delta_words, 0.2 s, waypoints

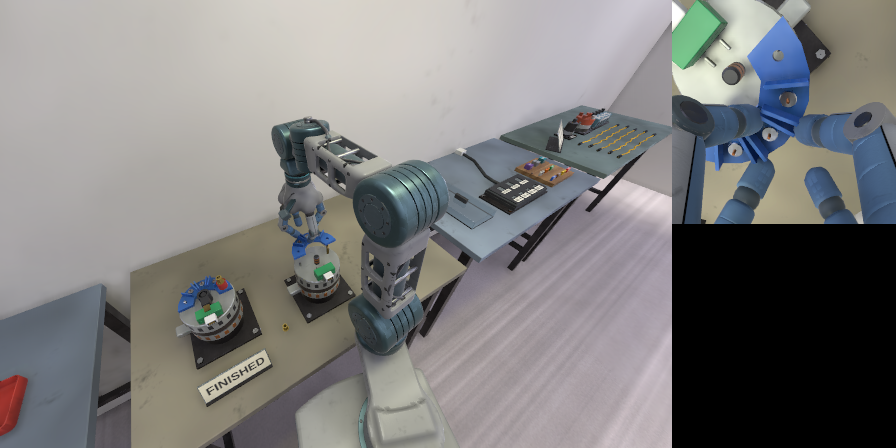R -89 477 493, 0 100 0, -53 -1 85, 52, tips 0 -34 159, 23 0 157, 0 37 157, -24 0 158. Base. Camera 692, 0 68 73, 100 0 0

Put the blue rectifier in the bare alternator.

R left 1 down 1 ccw 1 close 15t500529487i496500499m500500501r505500498 B500500500
